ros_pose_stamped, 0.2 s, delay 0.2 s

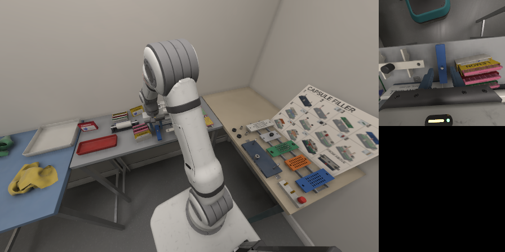R 548 37 69, 1 0 -100, 16 99 0, 41. Camera -5 112 634, 61 -33 -72, -47 -88 0
pose: {position: {x: 0.5479, y: 0.0372, z: 0.0690}, orientation: {x: 0.078, y: 0.997, z: 0.000, w: 0.005}}
gripper: {position: 0.0414}

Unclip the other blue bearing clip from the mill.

pose: {position: {x: 0.5783, y: 0.0286, z: 0.1646}, orientation: {x: 0.078, y: 0.997, z: 0.000, w: 0.005}}
